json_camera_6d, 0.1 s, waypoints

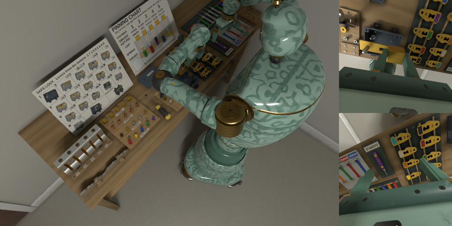R 290 -437 1245, -4 45 89, -75 58 -32, 110. L 112 -274 1186, -12 38 92, 64 -68 37, 36. Base. Camera 1950, 4 -45 -89
{"right": {"position": [0.290, -0.437, 1.245], "rotation": [0.659, 0.682, -0.316, -0.751, 0.576, -0.323], "gripper": 0.110}, "left": {"position": [0.112, -0.274, 1.186], "rotation": [-0.759, -0.630, 0.162, 0.639, -0.676, 0.367], "gripper": 0.036}, "base": [0.000, 0.000, 0.000]}

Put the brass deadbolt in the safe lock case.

{"right": {"position": [0.290, -0.436, 1.244], "rotation": [0.659, 0.683, -0.315, -0.751, 0.576, -0.322], "gripper": 0.110}, "left": {"position": [0.113, -0.274, 1.185], "rotation": [-0.768, -0.621, 0.158, 0.629, -0.685, 0.368], "gripper": 0.022}, "base": [0.003, -0.007, 0.007]}
